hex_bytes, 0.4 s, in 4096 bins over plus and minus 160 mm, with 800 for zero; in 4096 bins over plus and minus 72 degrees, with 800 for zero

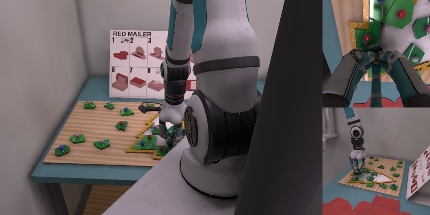R 40 577 698, 0 100 0, 80 0 60, 10, tips 0 -12 147, 12 -4 148, 8 11 147, -8 11 147, -12 -4 147. Base. Camera 1412, 0 55 84, 100 0 0

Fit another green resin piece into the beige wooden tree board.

7F77F782F8017FE7E7FFF800800800800800800800800800800800800800800800800800800
